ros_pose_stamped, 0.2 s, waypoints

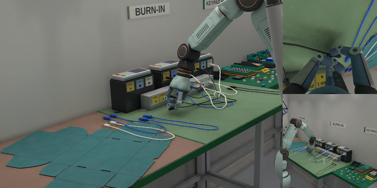R 445 158 817, 7 33 -94, 21 92 34, 13, tips 0 27 98, 9 2 130, -8 2 129. Base. Camera -580 1333 1338, 69 -67 -27, -70 -71 -6
pose: {position: {x: 0.4452, y: 0.1583, z: 0.8168}, orientation: {x: 0.112, y: 0.979, z: 0.171, w: 0.018}}
gripper: {position: 0.0135}
thumb: {thumb_x: 0.0000, thumb_y: 0.0269, thumb_z: 0.0983}
index: {index_x: 0.0085, index_y: 0.0023, index_z: 0.1296}
middle: {middle_x: -0.0083, middle_y: 0.0019, middle_z: 0.1292}
base: {forward: 0.0000, left: 0.0000, turn_left: 0.000}

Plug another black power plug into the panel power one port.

pose: {position: {x: 0.4458, y: 0.1587, z: 0.8334}, orientation: {x: 0.159, y: 0.973, z: 0.165, w: 0.025}}
gripper: {position: 0.0000}
thumb: {thumb_x: 0.0000, thumb_y: 0.0268, thumb_z: 0.0983}
index: {index_x: 0.0005, index_y: 0.0014, index_z: 0.1245}
middle: {middle_x: -0.0002, middle_y: 0.0019, middle_z: 0.1242}
base: {forward: 0.0001, left: 0.0000, turn_left: 0.000}
